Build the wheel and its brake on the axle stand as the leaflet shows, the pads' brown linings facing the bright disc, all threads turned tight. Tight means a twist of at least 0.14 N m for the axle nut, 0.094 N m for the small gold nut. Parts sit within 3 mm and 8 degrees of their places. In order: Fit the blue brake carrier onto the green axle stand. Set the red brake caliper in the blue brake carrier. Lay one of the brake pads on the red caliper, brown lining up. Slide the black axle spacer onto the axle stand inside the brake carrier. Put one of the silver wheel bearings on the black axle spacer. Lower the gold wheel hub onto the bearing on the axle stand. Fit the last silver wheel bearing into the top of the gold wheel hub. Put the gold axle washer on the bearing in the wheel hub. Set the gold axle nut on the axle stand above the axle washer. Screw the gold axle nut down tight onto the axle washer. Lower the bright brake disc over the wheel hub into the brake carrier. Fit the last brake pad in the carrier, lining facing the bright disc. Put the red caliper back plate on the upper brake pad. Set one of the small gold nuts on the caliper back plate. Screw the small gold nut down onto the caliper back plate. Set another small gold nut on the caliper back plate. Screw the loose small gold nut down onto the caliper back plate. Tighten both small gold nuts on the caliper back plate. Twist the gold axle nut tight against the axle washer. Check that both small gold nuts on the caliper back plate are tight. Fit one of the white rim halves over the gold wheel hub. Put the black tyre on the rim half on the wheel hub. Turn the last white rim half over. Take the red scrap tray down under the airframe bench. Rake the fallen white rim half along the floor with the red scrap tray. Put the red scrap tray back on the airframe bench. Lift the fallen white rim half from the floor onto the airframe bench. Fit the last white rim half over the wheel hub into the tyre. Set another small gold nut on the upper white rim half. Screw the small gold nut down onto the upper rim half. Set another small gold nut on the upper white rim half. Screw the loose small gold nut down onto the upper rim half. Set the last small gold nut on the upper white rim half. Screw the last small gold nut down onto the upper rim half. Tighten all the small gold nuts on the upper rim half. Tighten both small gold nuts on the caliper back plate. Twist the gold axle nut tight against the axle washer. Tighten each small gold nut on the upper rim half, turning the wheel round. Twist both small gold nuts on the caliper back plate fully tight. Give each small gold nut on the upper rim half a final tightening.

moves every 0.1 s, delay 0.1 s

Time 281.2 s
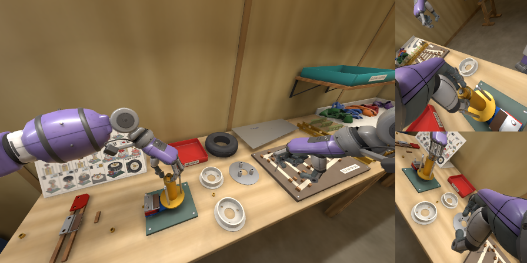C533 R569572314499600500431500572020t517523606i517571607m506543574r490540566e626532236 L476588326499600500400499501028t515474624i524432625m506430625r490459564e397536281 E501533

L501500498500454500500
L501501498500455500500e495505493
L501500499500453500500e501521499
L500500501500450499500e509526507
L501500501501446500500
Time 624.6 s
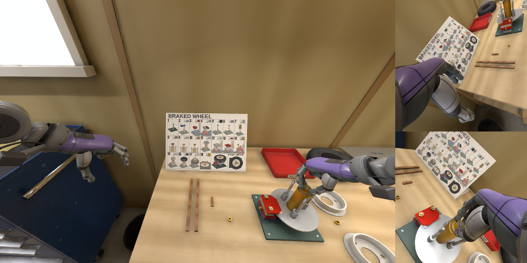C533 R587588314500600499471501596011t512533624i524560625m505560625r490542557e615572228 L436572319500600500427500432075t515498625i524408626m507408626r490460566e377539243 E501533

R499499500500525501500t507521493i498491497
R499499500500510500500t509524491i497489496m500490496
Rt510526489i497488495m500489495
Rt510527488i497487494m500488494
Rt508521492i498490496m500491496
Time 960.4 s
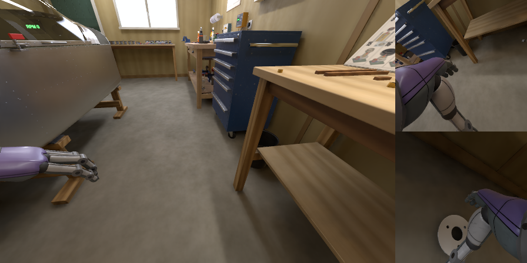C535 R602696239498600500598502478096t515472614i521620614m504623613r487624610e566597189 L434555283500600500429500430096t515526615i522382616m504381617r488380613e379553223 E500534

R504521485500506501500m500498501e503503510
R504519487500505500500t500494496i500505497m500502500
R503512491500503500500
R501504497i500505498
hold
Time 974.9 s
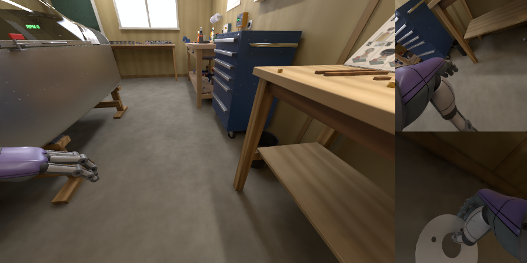C535 R611697237504600499597496475032t515523624i523570625m506570625r490542556e570598192 L434555283500600500429500430096t515526615i522382616m504381617r488380613e379553223 E500534

R494480513
R495485509
R497492505
hold
Rt501528491i499485496r500501500
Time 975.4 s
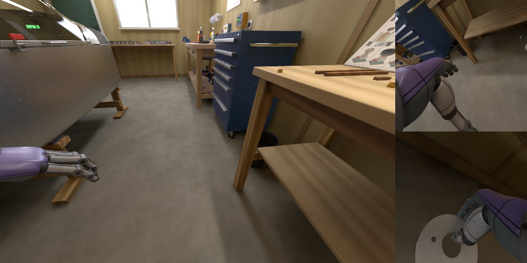C535 R609690242504600499597496475032t516523624i523570625m506570625r490542556e569597190 L434555283500600500429500430096t515526615i522382616m504381617r488380613e379553223 E500534

hold
B500501500
B500505500
B499511500
B498517500
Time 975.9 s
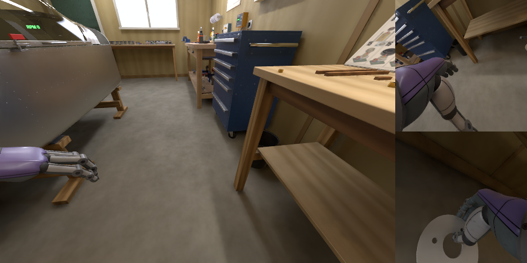C535 R608690242504600499597496475032t514523624i524570625m506570625r490543556e570597190 L434555283500600500429500430096t515526615i522382616m504381617r488380613e380553223 E500534

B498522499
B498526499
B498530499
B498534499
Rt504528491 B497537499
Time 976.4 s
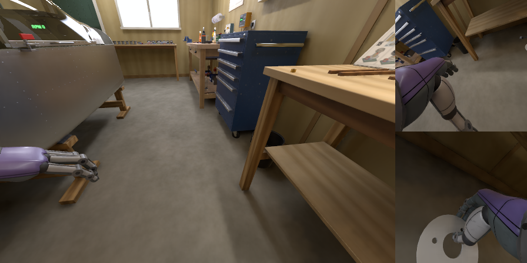C535 R608690242504600499597496475032t514523624i524570625m506570625r490543556e571597190 L434555283500600500429500430096t515526615i522382616m504381617r488380613e381553223 E500534

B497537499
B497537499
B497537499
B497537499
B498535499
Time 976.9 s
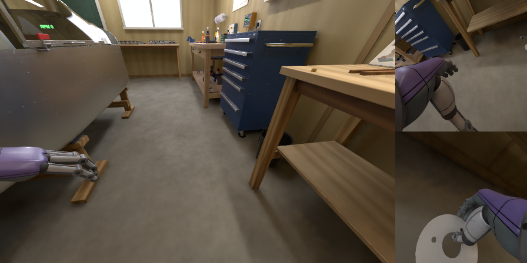C535 R609690242504600499597496475032t515523624i524570625m506570625r490543556e571597190 L434555283500600500429500430096t515526615i522382616m504381617r488380613e381553224 E500534

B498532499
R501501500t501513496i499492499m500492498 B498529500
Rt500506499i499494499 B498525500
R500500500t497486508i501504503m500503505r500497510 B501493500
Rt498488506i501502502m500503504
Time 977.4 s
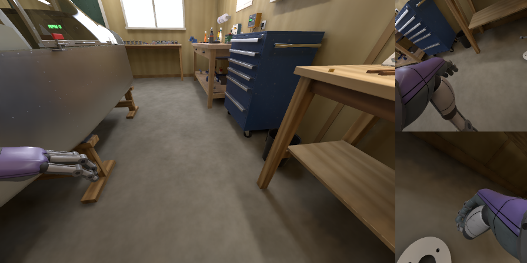C535 R609689242504600499597495475000t517548618i523557623m506555621r490543556e571597190 L435555283500600500429500430096t515526615i522382616m504381617r488380613e380553224 E500534

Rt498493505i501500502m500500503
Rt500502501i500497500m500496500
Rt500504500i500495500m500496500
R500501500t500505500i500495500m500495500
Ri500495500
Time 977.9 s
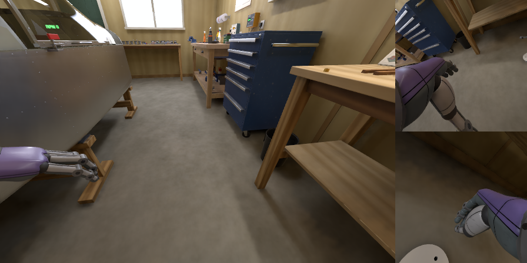C535 R609690242504600499597496475000t515541624i524555625m506554625r490540566e569597190 L434555283500600500429500430096t515526615i522382616m504381617r488380613e379553223 E500534

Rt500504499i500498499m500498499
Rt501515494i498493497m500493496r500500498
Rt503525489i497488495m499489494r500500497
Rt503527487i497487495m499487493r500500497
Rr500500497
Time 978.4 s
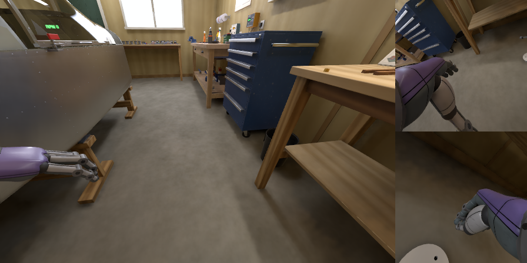C535 R609690242504600499597496475000t515546623i523552625m506550624r490540564e569597190 L434555283500600500429500430096t515526615i522382616m504381617r488380613e379553223 E500534

Rt503523487m501490494r500500497
Rt503517490i497488495m502495497r500500497
Rt503512492i497490495r500501497
R499501501500499500500t502508494i498493496m501499499
R494504503500497500500t499493500i500503500m501512503r500500501
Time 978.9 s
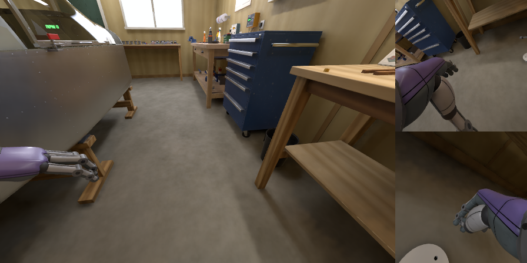C535 R609690242504600499597496475000t516557618i525549624m505542620r490541559e569597190 L434555283500600500429500430096t515526615i522382616m504381617r488380613e379553223 E500534

R490508505500495499500t497470505i501523504m501525505r500499506
R488510506500493499500t496456506i502529504m501537506
R489509506500493499500i502526503m500535508r500500505
R488509506500493499500t498476501i500515500m499520502
R488509506500493499500t500491500i498507499
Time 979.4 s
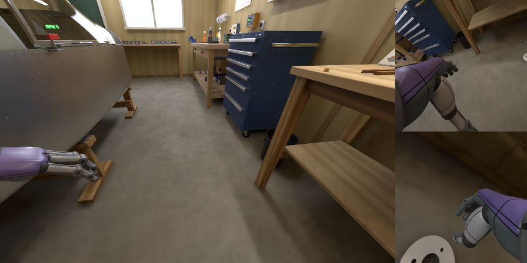C535 R604694244506600499599494485045t513517623i527577628m506577625r490540565e568598192 L434555283500600500429500430096t515526615i522382616m504381617r488380613e379553223 E500534

R489510506500493499500i498503499m500503500
R490511505500494500500t501499501
R491511504500495500500i499500499m501500500
R494512503
R496513502500498500500
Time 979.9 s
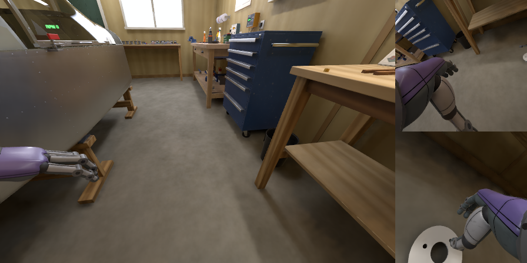C535 R598699247507600500600493495055t514511624i525582626m506582625r490540566e565600195 L434555283500600500429500430096t515526615i522382616m504381617r488380613e379553223 E500534

R498513501t501501500i499500499m500499500
R500513500
R500512500
hold
R500502500
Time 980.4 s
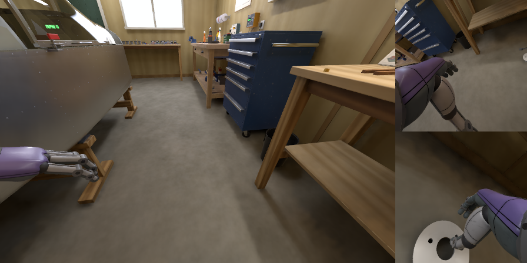C535 R598706248507600500600493497054t515512624i524582625m506581625r490540566e564601200 L434555283500600500429500430096t515526615i522382616m504381617r488380613e379553223 E500534

hold
hold
R500506500
R501513500
R500516500
R500514499
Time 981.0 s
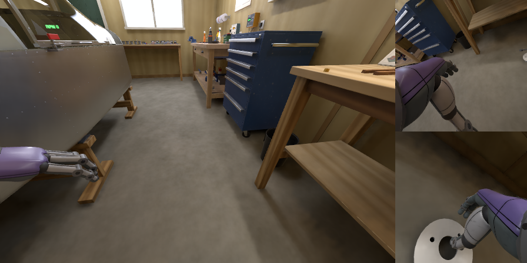C535 R598709247507600500600493497054t515512624i524582625m506581625r490540566e563602204 L434555283500600500429500430096t515526615i522382616m504381617r488380613e379553223 E500534

R500513499
R500512500
R500512501
R500511500
R500507500
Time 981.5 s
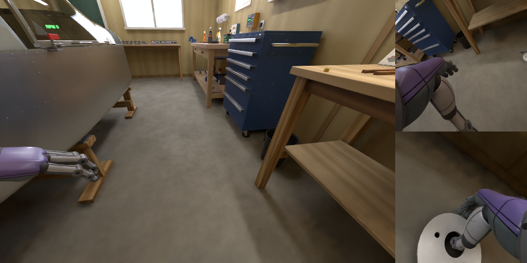C535 R598716247507600500600493497054t515512624i524582625m506581625r490540566e562604213 L434555283500600500429500430096t515526615i522382616m504381617r488380613e379553223 E500534

hold
hold
Rt500503500i500497500m500498500
Rt500505500i500495500m500495500
Rt500505500i500495500
Rt500504500i500495500m500495500
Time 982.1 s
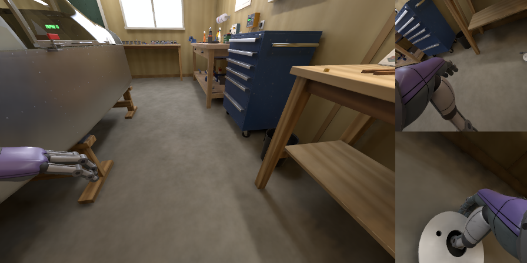C535 R598717247507600500600493497047t515516624i524578625m506578625r490540566e561604217 L434555283500600500429500430096t515526615i522382616m504381617r488380613e379553223 E500534

Rt500504500i500496500m500496500
Ri500496500m500496500
Rt500503500i500496500m500496500
Rt500503500i500496500m500496500
Rt500504500i500496500m500496500
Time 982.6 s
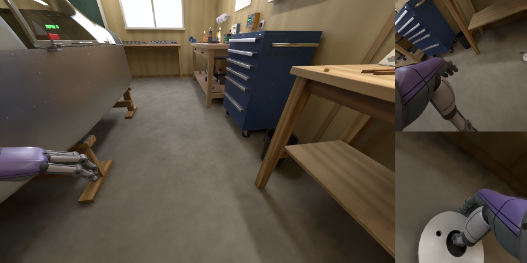C535 R598717247507600500600493497036t515521624i524571625m506571625r490540566e562604217 L434555283500600500429500430096t515526615i522382616m504381617r488380613e379553223 E500534

Ri500496500m500496500
Rt500504500i500496500m500496500
Ri500496500m500496500
Rt500504500i500496500m500496500
Rt500504500i500501500m500496500
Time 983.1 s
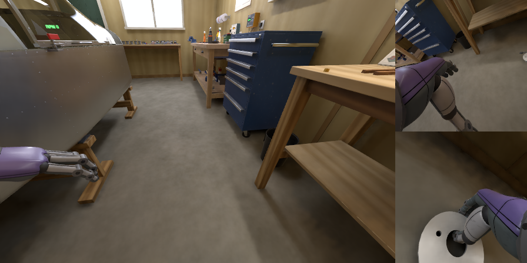C535 R598717247507600500600493497025t515525624i524566625m506565625r490540566e562604217 L434555283500600500429500430096t515526615i522382616m504381617r488380613e379553223 E500534

Rt500499500m500496500
Rm500496500
Rt500505499i500498500m500498499
Rt501518496i499492498m500494497r500500498
Rt503528491i498487496m500489494r500500497
R500500500t503529489i498486495m499486493r500500497
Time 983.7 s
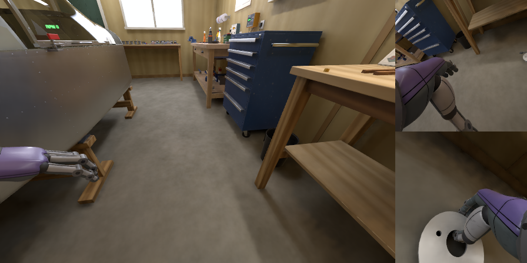C535 R598717247507600500600493497020t515528624i524565625m506561625r490540565e562604217 L434555283500600500429500430096t515526615i522382616m504381617r488380613e379553223 E500534

Ri499487496m499485493r500500497
Rt501518493i499487496r500500497
Rt501513496m500490496r500500497
Ri498489497r500500497
hold
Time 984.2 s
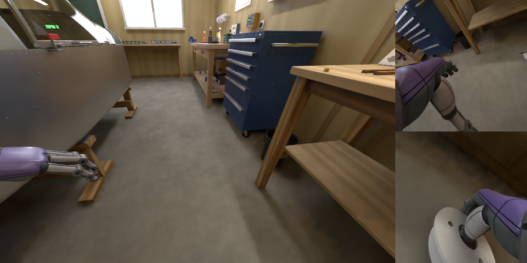C535 R598717247507600500600493497001t516541620i524560623m506555622r490540560e561604217 L434555283500600500429500430096t515526615i522382616m504381617r488380613e379553223 E500534

R500499500r500501498
R500495500
R501488500
R504482499t500515494i498489496r500501499
R507478498
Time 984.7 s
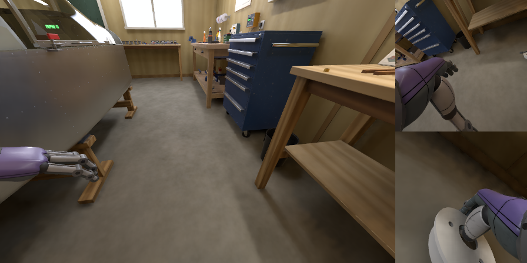C535 R598715247507600500600493497002t516540621i523559624m507555623r490541557e562604213 L434555283500600500429500430096t515526615i522382616m504381617r488380613e379553223 E500534

R510477498500500500500
R511476497r500501499
R511476497e514492477
R510478497
R506487499
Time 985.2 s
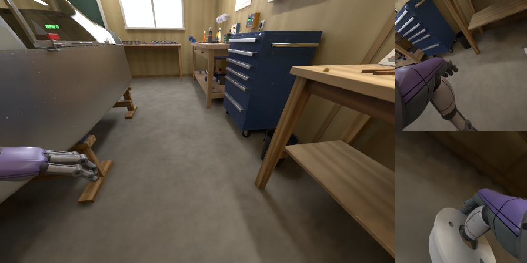C535 R603703246507600500600493496002t515540621i523559623m507555623r490543556e567600198 L434555283500600500429500430096t515526615i522382616m504381617r488380613e379553223 E500534

R502495500
hold
hold
hold
R500499500 L500499500
R500496500t501514495e495498498 L500496500e499495499
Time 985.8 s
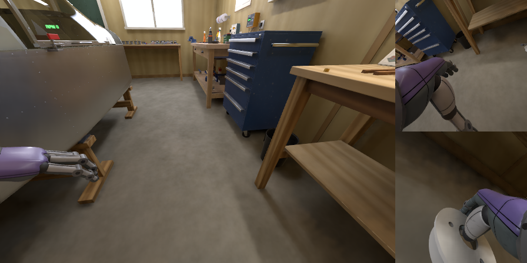C535 R604700246507600500600493497002t515540621i523559623m507555623r490543556e569599195 L434555283500600500429500430096t515526615i522382616m504381617r488380613e379553223 E500534

R500492500e493495497 L500492500e498490498
R500488500e493492497 L500488499e498486498
R501485500e494489496 L500485499e498482498
R500482500e494486496 L500482500e498478497
R500478501e494483496 L500478500e498474496
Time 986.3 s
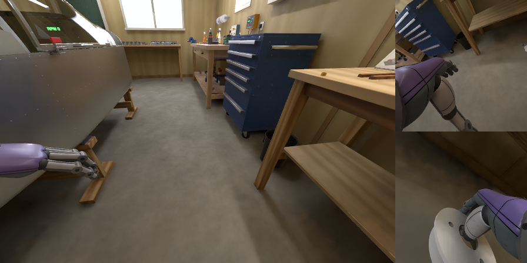C535 R605698247507600500600493497002t515540621i523559623m507555623r490543556e566600195 L434553283500600500429500430096t515526615i522382616m504381617r488380613e378551224 E500534

R500475501e494481495 L500475500e497471496
R500472501e494480494 L500472500e497468496
R500472500e494479494 L500472500e497467496
R500476500e495479497 L500476499501500500500e499471495
R500478501e496479499 L500478500e499473494
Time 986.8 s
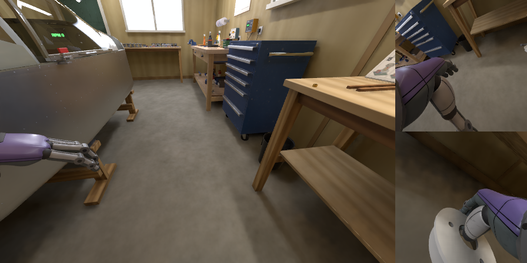C535 R605696250507600500600493496002t515540621i523559623m507555623r490543556e563602196 L434551287500600500429500430096t515526615i522382616m504381617r488380613e377547226 E500534

R499479501e497480500 L500480500e499474494
R500478500t500513495i499488496e497480499 L500479500e499473495
R500479500501500500500e497479500 L500479499e499473495
R500479500e497479501 L500478500e499472495
R500479501e498479502 L500480500e499473494
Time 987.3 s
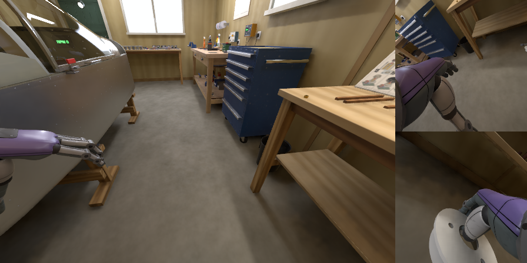C535 R605697255507600501600493497002t515540621i524558623m507554623r490543556e561603200 L434552290500600501429500430096t515526615i522382616m504381617r488380613e376544227 E500534

R500477501e498478501 L500478500e499471494
R500479501e498478502 L500480500e499472494
R500478500e497478501 L500477500e499470495
R500478500e498478501 L500478500e499470495
R500478500e498478501 L500479500e499471495
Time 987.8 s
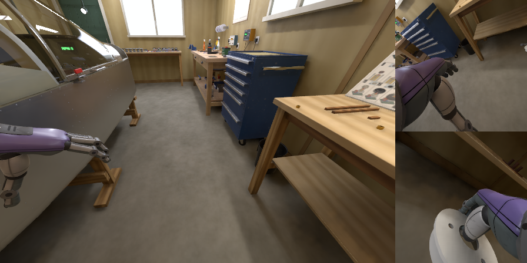C535 R605699259507600501600493497002t515539621i524558623m507554623r490543556e560605205 L435553295500600501429500430096t515526615i522382616m504381617r488380613e376542228 E500534

R500479500e498478502 L500480500e499471494
R500477500e498478501 L500477500e499468494
R500478500e499478501 L500478500e499469495
R500477500e499478500 L500477501e499467495
R500478500e498479501 L500479501e499468495
